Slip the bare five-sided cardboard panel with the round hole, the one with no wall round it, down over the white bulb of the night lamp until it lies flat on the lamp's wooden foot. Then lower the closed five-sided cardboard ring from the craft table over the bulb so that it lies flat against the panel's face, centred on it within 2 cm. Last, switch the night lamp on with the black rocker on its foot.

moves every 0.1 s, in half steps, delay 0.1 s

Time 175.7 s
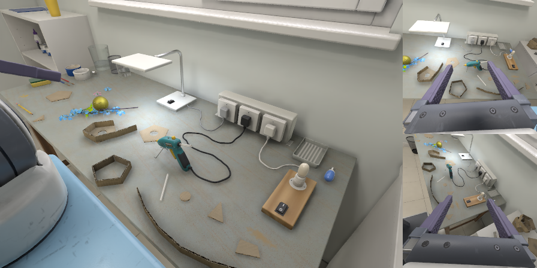C537 R557538275476551583592484537080e522451224 L426541349562547563577480440080e426452290

hold
L498504511501498502500
L496510531503498503500
L491518560506496504500
L488528587509492507500
L488538606508490510500
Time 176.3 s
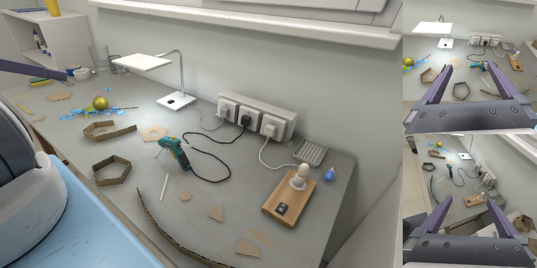C537 R557538275476551583592484537080e522451224 L425544356560547565579483440080e424453293

L493546615506490513500
L500554616504488511500
L508562614500488513500
L518572606498488513500
L528580598494488513500
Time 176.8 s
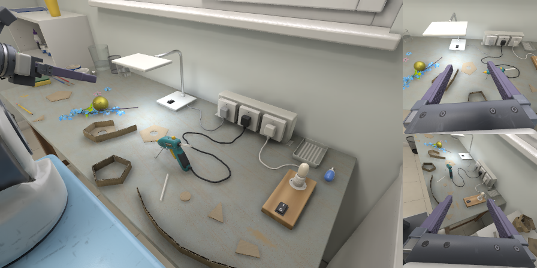C537 R557538275476551583592484536080e522451224 L425557384549550571584493447080e417460313

L538588586490488514500
L545594575486490515500
L554598560484492514500
L561602547480494515500
L567606534478494516500
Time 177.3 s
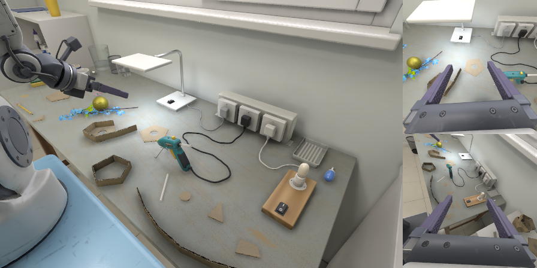C537 R557538275476551583592484536080e522451224 L436579400538563568588497453080e422470333

L570608520476496517500
L572608511476496517500
L570606506475498515500
L560600520479498514500
L545590539486500509500
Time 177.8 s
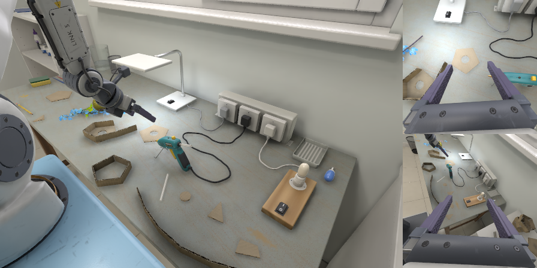C537 R557538275476551583592484536080e522451224 L452603404528578556590499456080e436483349

L530576562491500505500
L517564574
L508550573
L504538560
L502522537
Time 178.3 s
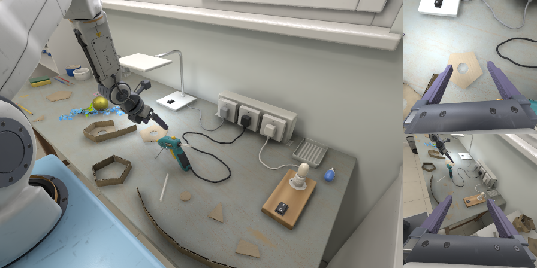C537 R557538275476551583592484536080e522451224 L457618419526581552590500456080e441498358

L502510518
hold
hold
L499500503
L501504515
L502512529
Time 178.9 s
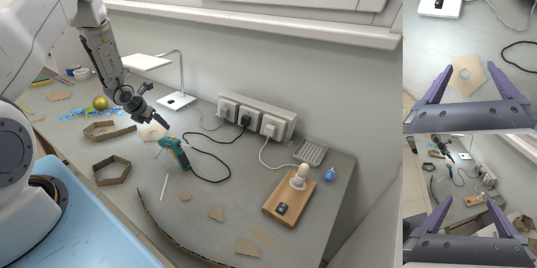C537 R557538275476551583592484536080e522451224 L457619422526581553590500456080e441501359

L503518546
L504522554
L502528542
L502532525
L499530511
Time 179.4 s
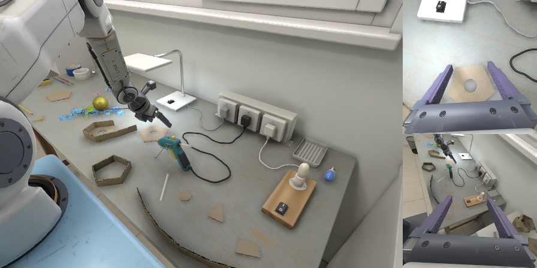C537 R557538275476551583592484537080e522451224 L458624431526581552590500456080e441509362

L499522504
hold
hold
hold
L500502500500500500497
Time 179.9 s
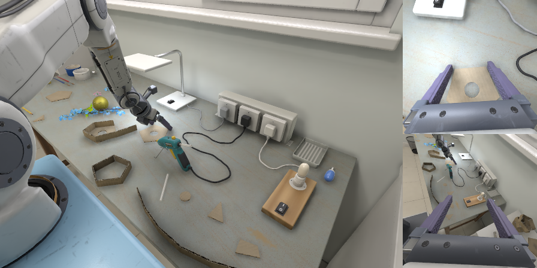C537 R557538275476551583592484536080e522451224 L458628432526581553590500456080e441512363

hold
L500502500500500500497
hold
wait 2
L501486489
L498468477
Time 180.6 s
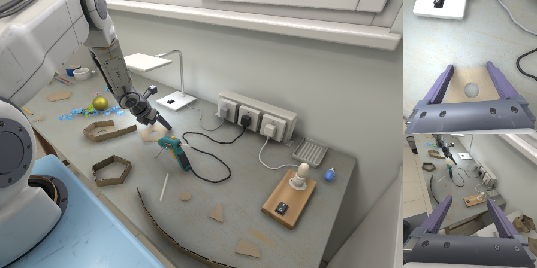C537 R557538275476551583592484537080e522451224 L458628431526581553590500456076e441511363

L497438461
L496422446
L494410434
L494406426
L495404424
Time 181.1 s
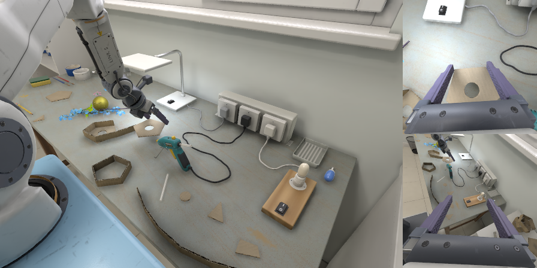C537 R557538275476551583592484537080e522451224 L457612421526581553590500456076e441497357

L500404422500502500500
L519410421500506500500
L540420421498514501500
L572442427498522501500
L594464434498528501500
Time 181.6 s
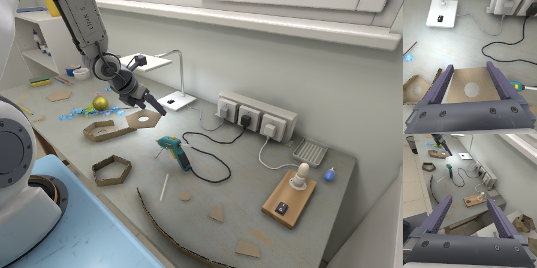C537 R557538275476551583592484537080e522451224 L460592403528581552587501451076e442475342

L612486444499530498500
L618498451499532498500
L622504456499534498500
L620504456500534500500
L620504456500534500500
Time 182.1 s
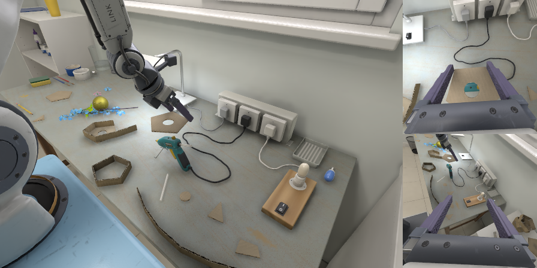C537 R557538275476551583592484536080e522451224 L489589390541581542571500429076e455470335

L620504456500534500500
L622504456499534498500
L620506456499534498500
L620506456499534498500
L620506454500534500500
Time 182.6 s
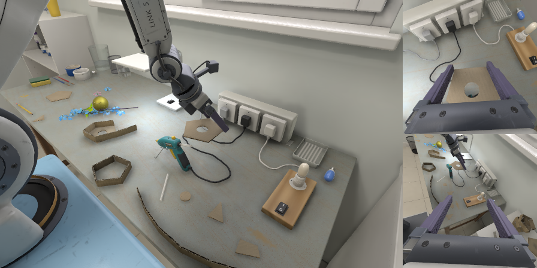C537 R557538275476551583592484536080e522451224 L517591380551581529550500413076e469473333

L620504454500534500500
L618504455500534500500
L612504457499532498500
L603504460499530498500
L581502470499524498500
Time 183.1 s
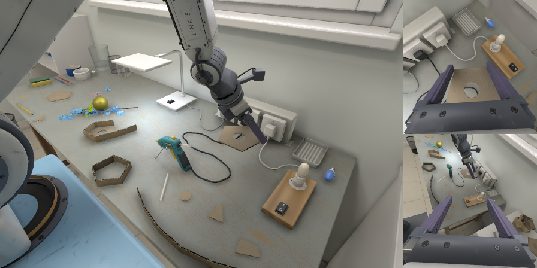C537 R557538275476551583592484536080e522451224 L543592369557581515526500403076e482478330

L558500478500516500500
L531500487500508500500
L513500495500504500500
hold
hold
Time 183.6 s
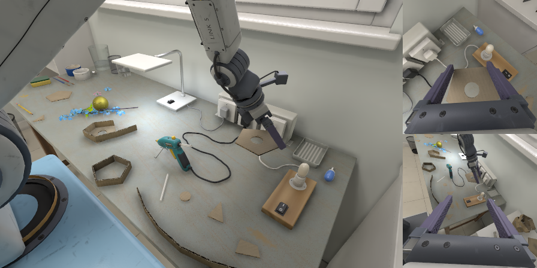C537 R557538275476551583592484536080e522451224 L551592366558581511518500402076e485480329

hold
L517502494
L538506487
L566510477
L583514471
L595516467
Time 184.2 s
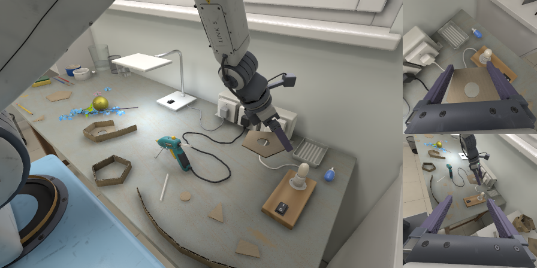C537 R557538275476551583592484536080e522451224 L557593364558581511518500402076e489482328

L596516467
L595514469
L586514473
L564520478
L542526486
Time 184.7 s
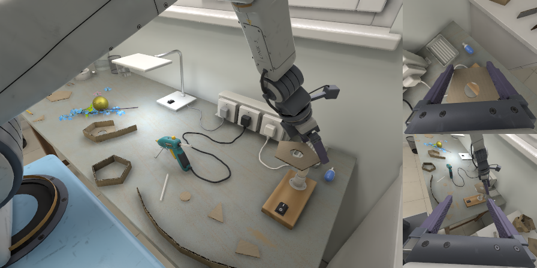C537 R557538275476551583592484536080e522451224 L578597357557581511518500402076e501490323

L521532495
L510534499
L502538499
L500542500
L501546502
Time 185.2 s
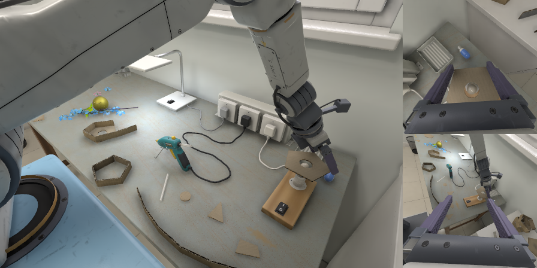C537 R557538275476551583592484536080e522451224 L583605355558581511518500402076e506499323

L500550500
L500550500
L500550500
L500548500
L498544501
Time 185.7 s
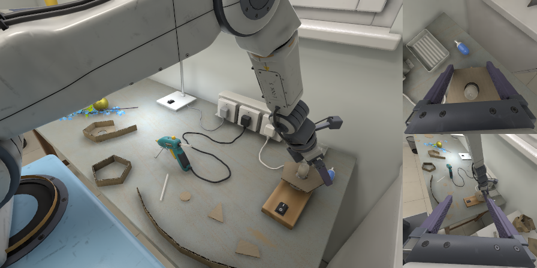C537 R557538275476551583592484536080e522451224 L583615355558581511518500402076e508506324

L501534502
L501524502
L500512500
L500504500
hold
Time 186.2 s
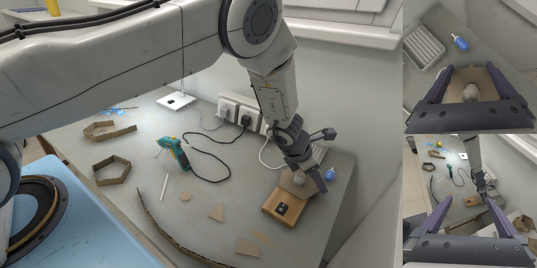C537 R557538275476551583592484537080e522451224 L583623355558581511518500402076e510512325

hold
L500500500500500500505
hold
hold
hold
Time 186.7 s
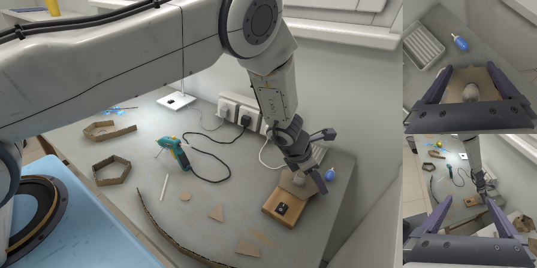C537 R557538275476551583592484537080e522451224 L583623355558581511518500402080e510512325

L500490500
L500472500
L498444501
L496418501
L484404510
L468404524499498503500
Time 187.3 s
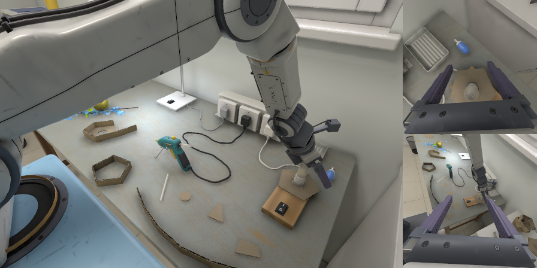C537 R557538275476551583592484537080e522451224 L583614355558581511518500402080e508505324

L444422540499494503500
L422448556497492503500
L406472566498492505500
L400488573498492505500
L398498571499492504500
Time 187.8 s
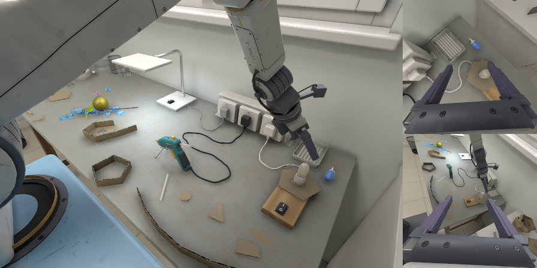C537 R557538275476551583592484537080e522451224 L570598365556582512522499403080e497490327

L395502570499492504500
L391502565498490505500
L389500559497490503500
L387500554499490503500
L383502547499490503500
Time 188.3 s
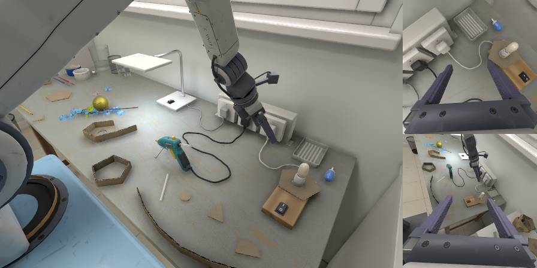C537 R557538275476551583592484537080e522451224 L543598382552584515530499405080e482486338

L382500543499490503500
L380502539498490501500
L380502533498490501500
L378500527498488501500
L378500521498488501500
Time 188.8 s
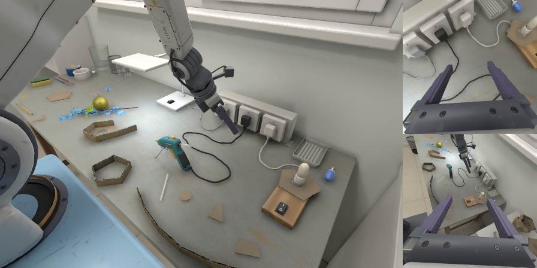C537 R557538275476551583592484537080e522451224 L516598392550584518537498407080e466482344

L376500515497488499500
L376502509499488498500
L377500504499488498500
L377500498501486497500
L377500492501486497500
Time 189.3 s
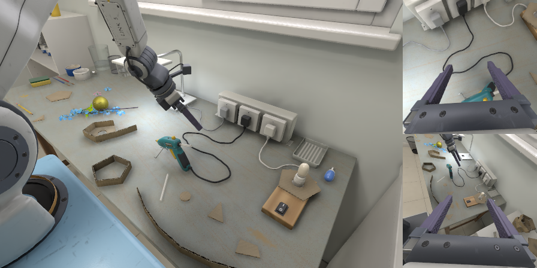C537 R557538275476551583592484537080e522451224 L488598395549584523546497411080e449480346

L377500485501484497500
L379500480503484497500
L379500474503484497500
L381500467505484496500
L383500460505482496480
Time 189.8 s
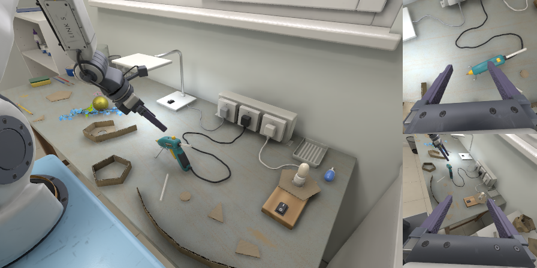C537 R557538275476551583592484537080e522451224 L459598391549582531557497418080e431478344

L385500455507480495500
L388502450507480495461
L391510447507480495500
L403528453508482497497
L420550464506486498500
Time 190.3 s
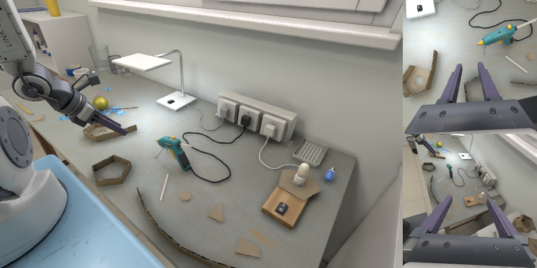C537 R557538275476551583592484537080e522451224 L433599381546578542569499427032e410479337

L444562479504492499500
L465558491
L482540498
L491520499
hold
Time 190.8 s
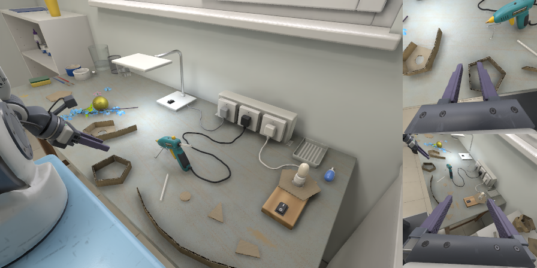C537 R557538275476551583592484537080e522451224 L423610377545576547572500431032e400489339

hold
hold
L501516504
L502532506
L502548506
L501554504
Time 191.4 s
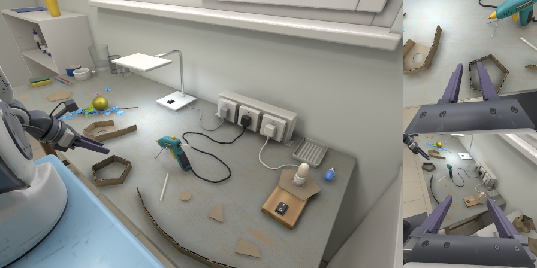C537 R557538275476551583592484537080e522451224 L423614378545576546572500431032e399494342

L501556502499500503500
L500552500
L500538500
L500524500
hold
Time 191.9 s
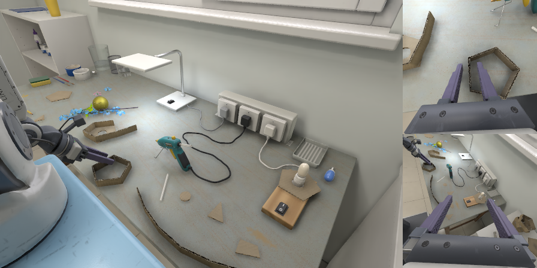C537 R557538275476551583592484537080e522451224 L423625378544577546572500431032e397503346

L499504498
hold
L500500500500500500468
L500500500
hold
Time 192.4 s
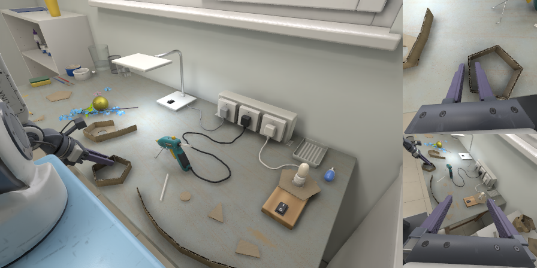C537 R557538275476551583592484537080e522451224 L423626378544577546572500431003e397504346

hold
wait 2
L500480500500500500507
L500456500
L500424500
L500402500
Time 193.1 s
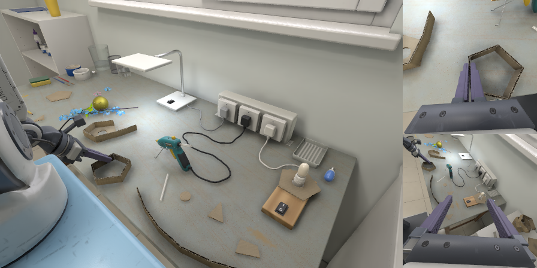C537 R557538275476551583592484536080e522451224 L423622378544577546572500431004e399497343

L506386500
L518384498499504498500
L543392496499508498500
L570408495499514498500
L599436493500518500500
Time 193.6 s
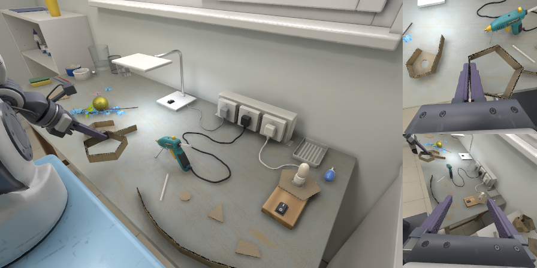C537 R557538275476551583592484536080e522451224 L428597378545577545570500429004e411475333

L618464491502522499500
L628486490501524497500
L630494489501526497500
L631498488499526498500
L631498487500526500500
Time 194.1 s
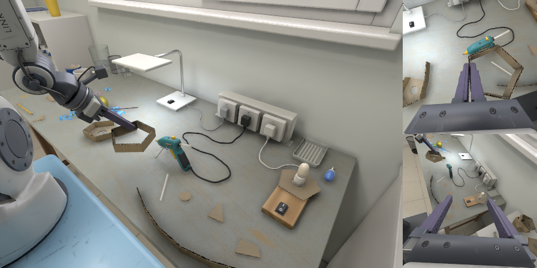C537 R557538275476551583592484536080e522451224 L455590375553577536556500417004e429470335

L630500489500524500500
L630500489502524499500
L630500489499524498500
L630498489499526498500
L629498487499526498500
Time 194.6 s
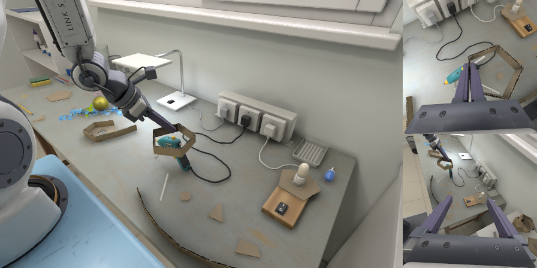C537 R557538275476551583592484536080e522451224 L482590373558577526541500409004e444470337

L629498487501524497500
L629500487501524497500
L629500487500524500500
L630498489500526500500
L630498489500524500500
